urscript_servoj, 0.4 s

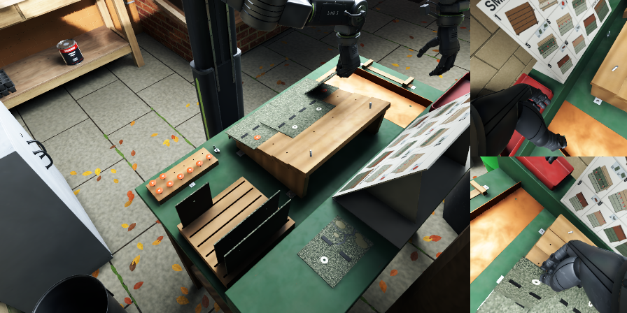R joints 76 -2 -106 78 71 -71 89, 427 113 1006, -49 3 -87, 87 -4 -50, 0, tips 13 33 104, 21 42 105, 5 44 105, -9 36 47, -19 36 42. L joints 54 33 -46 57 62 -74 -7, 616 281 1036, -34 0 -94, -88 34 32, 60, tips 12 -3 105, 18 -75 105, 3 -76 105, -10 -76 102, -23 -76 91. Torso joints 926. Base. Camera 892 -677 1625, -53 38 -76, 65 75 -8
servoj([1.3310, -0.0310, -1.8577, 1.3595, 1.2476, -1.2375, 1.5511]) # right
rq_move(255) # right
set_thumb([0.013, 0.033, 0.104]) # right
set_index([0.021, 0.042, 0.105]) # right
set_middle([0.005, 0.044, 0.105]) # right
set_ring([-0.009, 0.036, 0.047]) # right
set_little([-0.019, 0.036, 0.042]) # right
servoj([0.9492, 0.5765, -0.7955, 0.9921, 1.0845, -1.2874, -0.1289]) # left
rq_move(65) # left
set_thumb([0.012, -0.003, 0.105]) # left
set_index([0.018, -0.075, 0.105]) # left
set_middle([0.003, -0.076, 0.105]) # left
set_ring([-0.010, -0.076, 0.102]) # left
set_little([-0.023, -0.076, 0.091]) # left
set_torso([0.926])
set_base([0.000, 0.000, 0.0000])

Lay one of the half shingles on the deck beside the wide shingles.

servoj([1.1864, -0.0766, -1.7625, 1.1103, 1.1514, -1.2253, 1.3643]) # right
set_thumb([0.014, 0.039, 0.102]) # right
set_index([0.019, 0.037, 0.104]) # right
set_middle([0.005, 0.040, 0.103]) # right
set_little([-0.018, 0.036, 0.042]) # right
servoj([0.9490, 0.5771, -0.7954, 0.9934, 1.0846, -1.2879, -0.1283]) # left
set_thumb([0.013, -0.004, 0.105]) # left
set_little([-0.023, -0.078, 0.091]) # left
set_base([0.000, 0.000, -0.0001])
